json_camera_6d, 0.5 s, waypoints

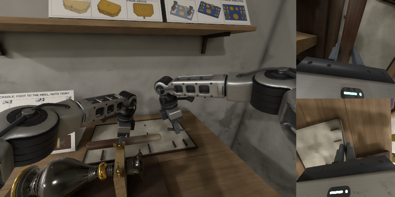R 124 136 521, 30 88 37, 16 33 -93, 10. L -121 197 536, -18 92 34, -20 -38 90, 36. Base. Camera 464, 0 -92 -39
{"right": {"position": [0.124, 0.136, 0.521], "rotation": [0.939, -0.341, 0.045, 0.164, 0.329, -0.930], "gripper": 0.010}, "left": {"position": [-0.121, 0.197, 0.536], "rotation": [-0.962, -0.098, -0.254, -0.200, -0.378, 0.904], "gripper": 0.036}, "base": [0.000, 0.000, 0.000]}

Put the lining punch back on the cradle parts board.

{"right": {"position": [0.153, 0.180, 0.591], "rotation": [0.869, -0.495, -0.020, 0.198, 0.383, -0.902], "gripper": 0.000}, "left": {"position": [-0.121, 0.204, 0.540], "rotation": [-0.964, -0.103, -0.245, -0.190, -0.378, 0.906], "gripper": 0.000}, "base": [0.000, 0.000, 0.000]}
